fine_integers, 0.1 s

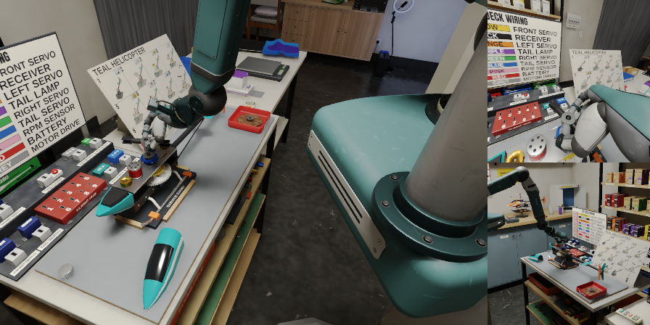R 424 471 180, -12 55 -83, 98 21 0, 10, tips 17 29 106, 18 64 108, 6 45 63. Base. Camera -188 359 604, 76 -17 -63, -18 -98 5
42364,47122,17982,-16513,-20510,-5070,1017,1738,2906,10626,1820,6383,10849,627,4462,6271,0,0,0

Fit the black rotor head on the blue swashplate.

42382,47106,16650,-16509,-20506,-5085,0,1738,3378,10384,1905,5411,10373,629,4467,6266,-10,1,5
